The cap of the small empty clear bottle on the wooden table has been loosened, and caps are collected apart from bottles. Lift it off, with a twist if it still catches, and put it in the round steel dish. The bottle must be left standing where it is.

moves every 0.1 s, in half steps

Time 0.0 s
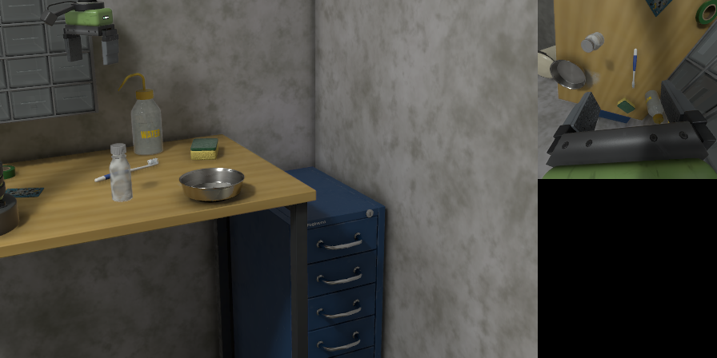C519 R403571671500600500414500551094

R500500500500500500466
R504506492500508500500
R512516480500518500500
R522530462500532500500
R530546446500540500500
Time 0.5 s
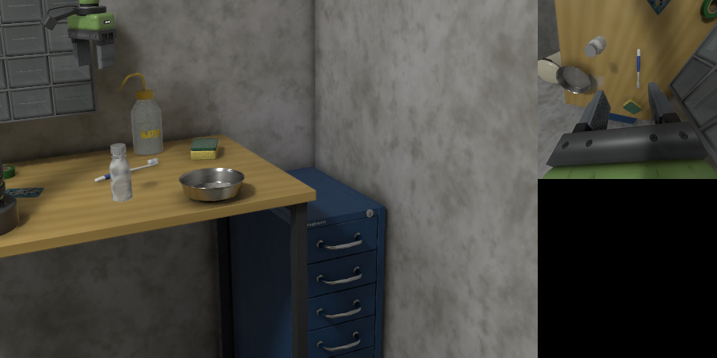C519 R405574668500600500420500560060

R536560432500546500500
R543572424500548500500
R543582422500548500500
R540590426500548500500
R534592436500546500500
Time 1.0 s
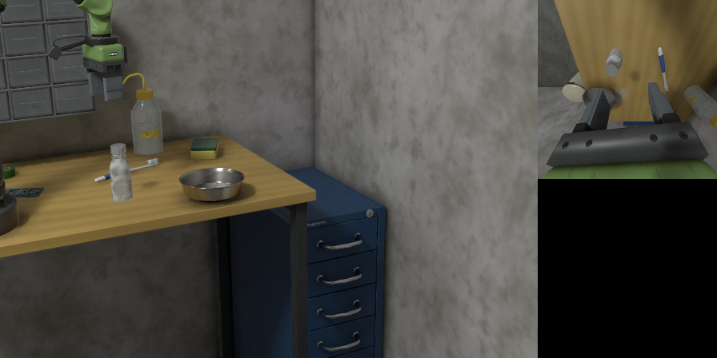C519 R413589653500600501443499582060

R528588450498544500500
R518576464498534500500
R512562478
R506544488
R502528496
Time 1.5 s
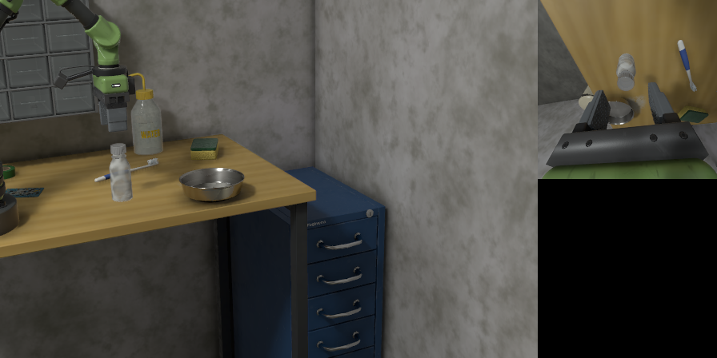C519 R417603647500600500459500591060

R500516498
hold
hold
hold
R500502500500500498484
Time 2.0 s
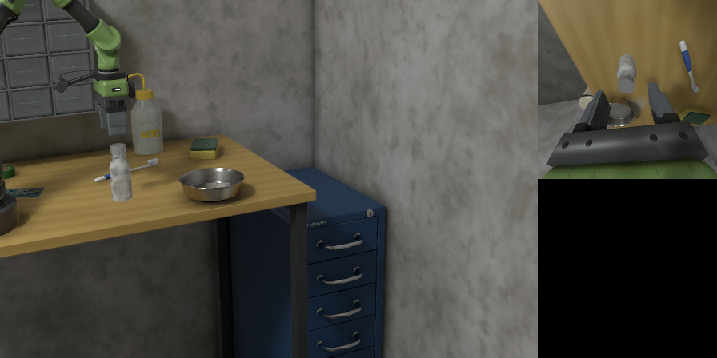C519 R417604647500600500459500591060

R504514500
R506530500
R506542500
R506548500
R504542500
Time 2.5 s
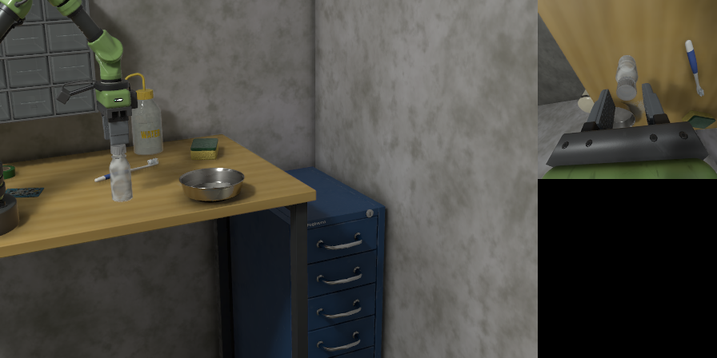C519 R418611647500600500459500591044

R502534500
R500522500
hold
hold
hold
hold
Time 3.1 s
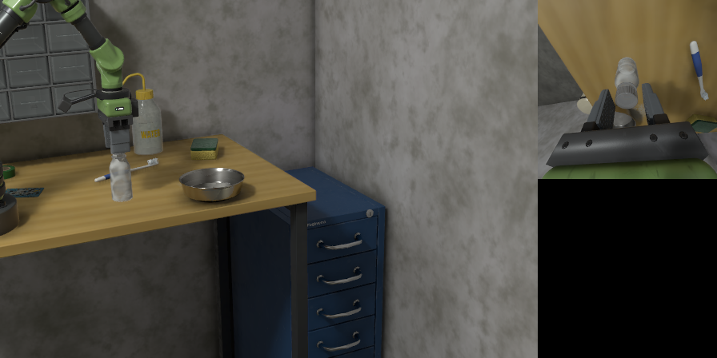C519 R418614647500600500459500591044

R500500500500500500483
hold
hold
hold
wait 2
R500502500500510500500
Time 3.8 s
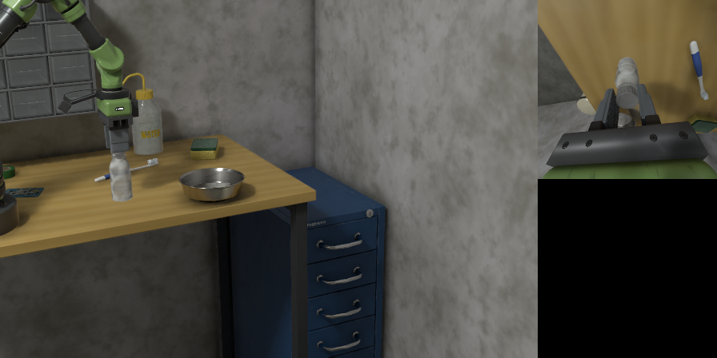C519 R418614647500600500459500591031

R500504500500526500500
R500504500500560500500
R500504500500580500500
R500504500500544500500
R500504498500484500500
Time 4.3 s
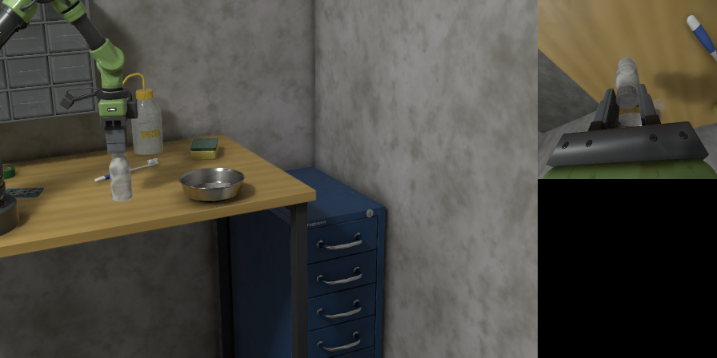C519 R418614647500600500490500599031

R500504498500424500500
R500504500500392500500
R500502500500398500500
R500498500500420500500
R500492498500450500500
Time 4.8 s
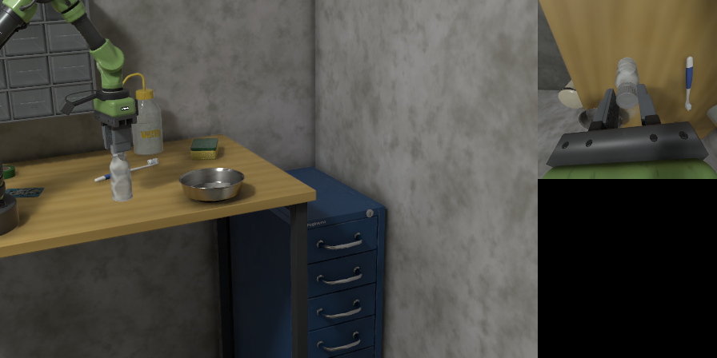C519 R418614647500600501436500577031

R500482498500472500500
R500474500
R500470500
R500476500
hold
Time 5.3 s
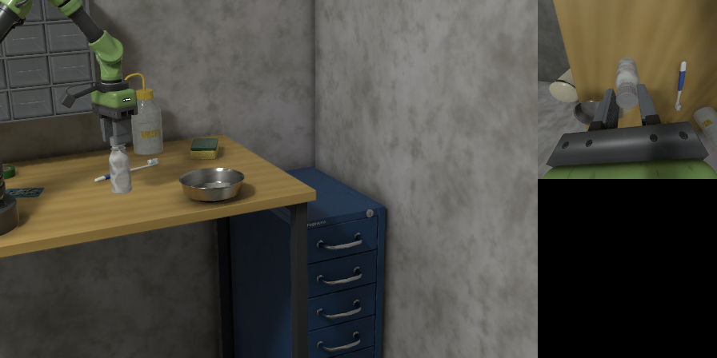C519 R418610647500600501430500572031

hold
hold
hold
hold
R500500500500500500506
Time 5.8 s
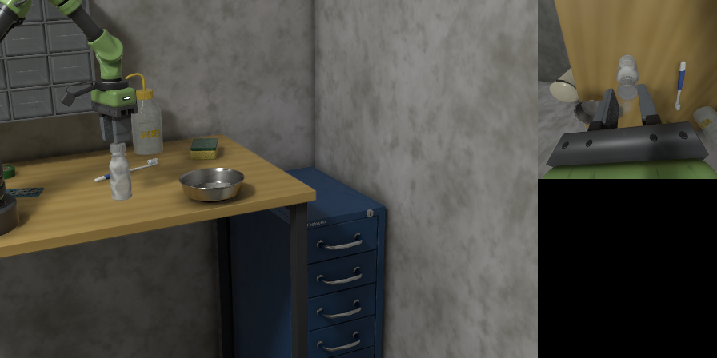C519 R418609647500600501430500572032

hold
hold
hold
R500500500500500500516
hold
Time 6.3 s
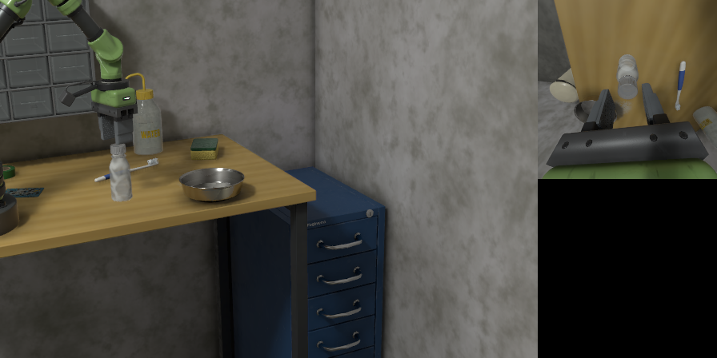C519 R418609647500600501430500572044

R500502500
R500512502
R500524504498500500500
R500528504
R500528502
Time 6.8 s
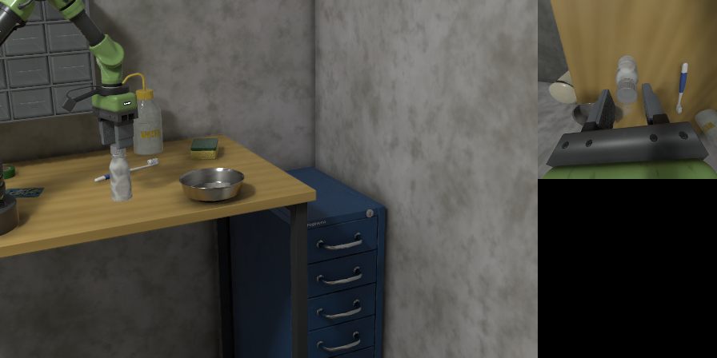C519 R418612648500600500430500572044

hold
hold
R500504500
hold
hold
hold
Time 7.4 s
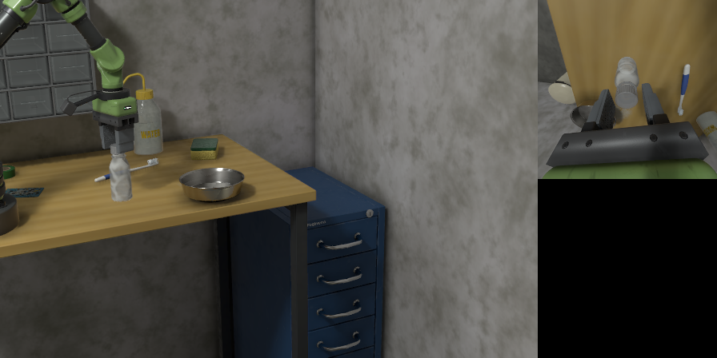C519 R418614648500600500430500572044

R500500500500500500483
hold
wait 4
R500502500500504500500
R500506500500512500500
R500506500500542500500
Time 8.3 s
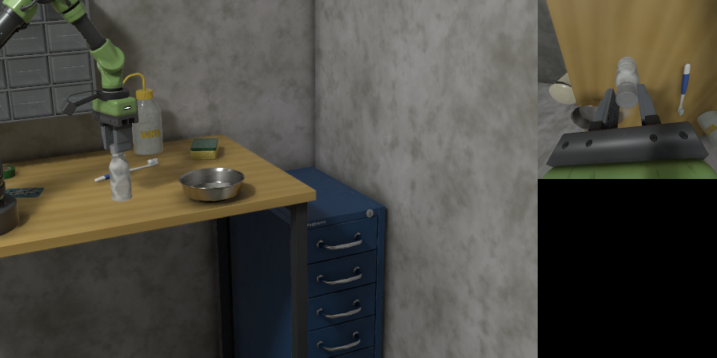C519 R418614648500600500431500572031

R500506500500572500500
R500506500500594500500
R500506500500598500500
R500506500500574500500
hold
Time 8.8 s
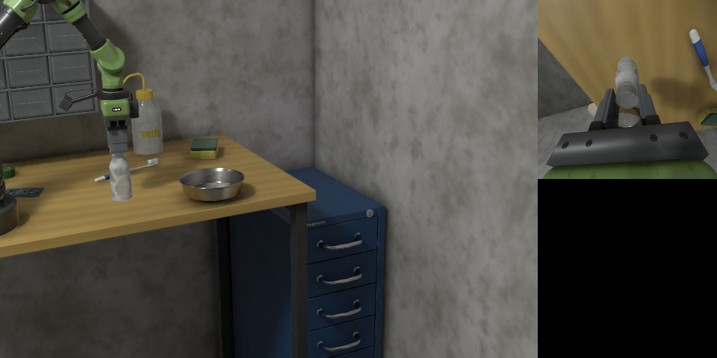C519 R418615648500600500478500597031

hold
hold
hold
hold
R498506500500486500500
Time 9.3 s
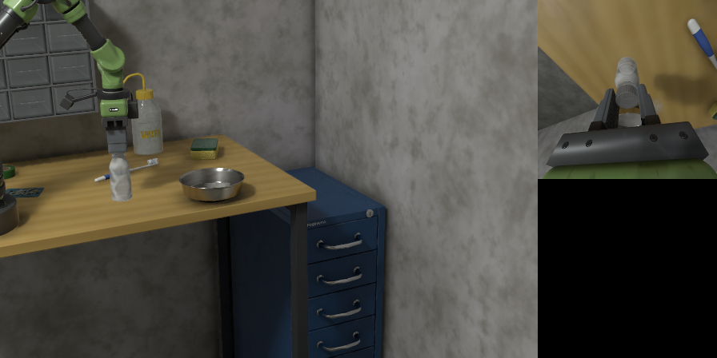C519 R418615648500600500485500599031

R498506500500468500500
R498506500500434500500
R498506500500404500500
R500506500500378500500
R500508500498364500500
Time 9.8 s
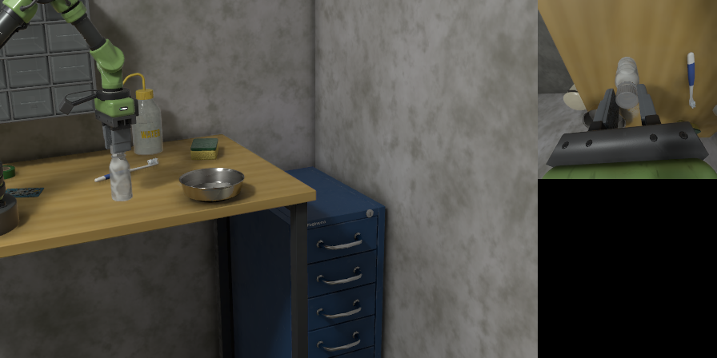C519 R418614648500600500437500578031

R500508500498364500500
R500506498498374500500
R498504498500402500500
R498498498500432500500
R500490498500462500500
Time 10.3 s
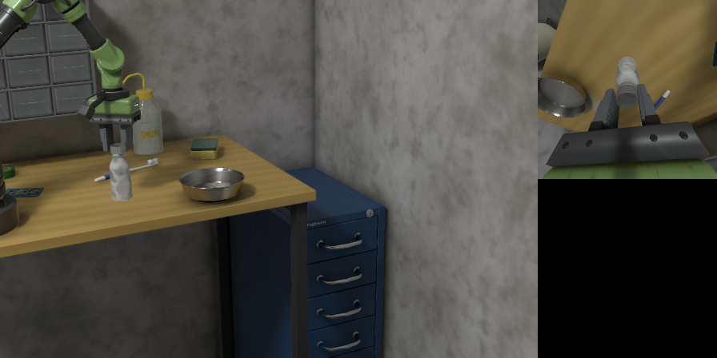C519 R418614648500600500402500518031

R500482500
R500472500
R500470500
R500476500
hold
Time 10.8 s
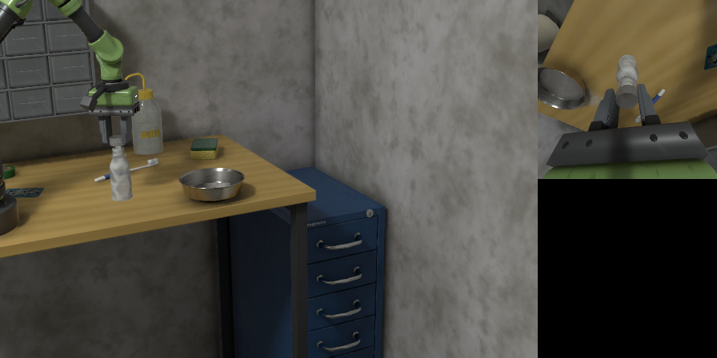C519 R418610648500600500401500513031

hold
hold
hold
R520498500502512498500
R540496500506524496500
R570496500508536496500
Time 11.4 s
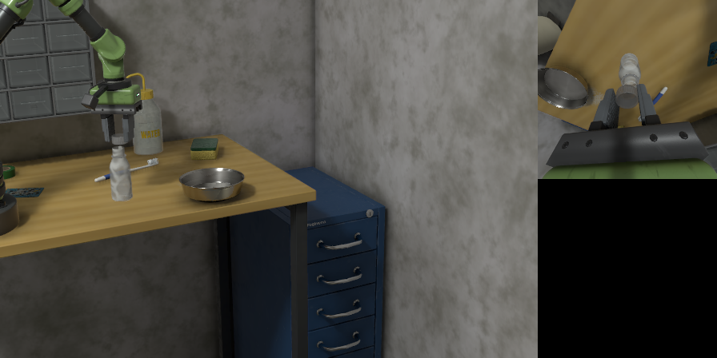C519 R420609648501600501402501518031

R592498501512542494500
R612506499512546494500
R624516499512548492500
R628532497512548492500
R626546497512548492500
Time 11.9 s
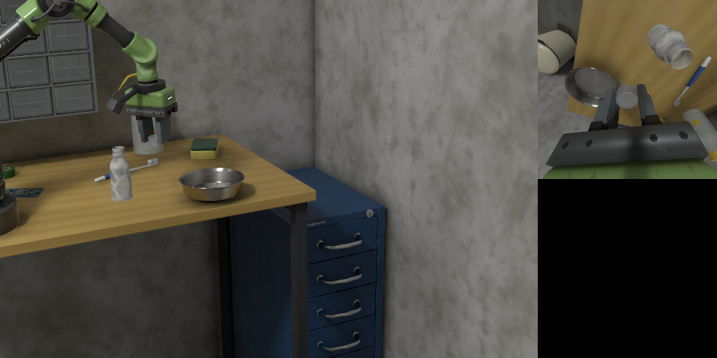C519 R441611648506600508412501547031

R616566497512546494500
R602582499512542494500
R580592499
R558594498504516496500
R536584498
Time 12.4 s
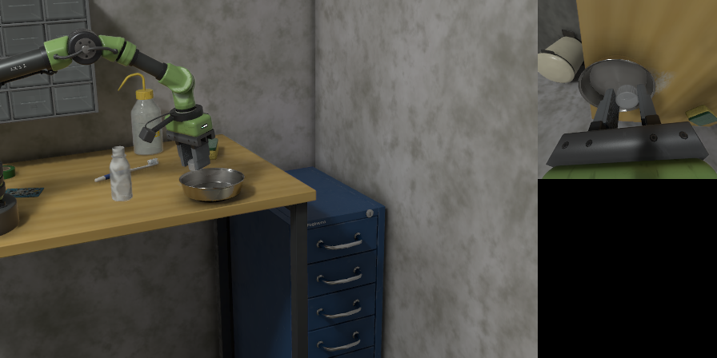C519 R460626647511599512426500567031

R520572500
R510552500
R504536500
R502520500
hold
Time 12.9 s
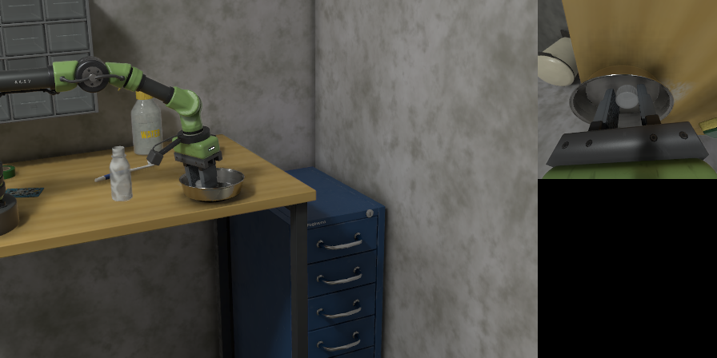C519 R463636647512599512427500568031

hold
hold
hold
R500500500500500500510
hold
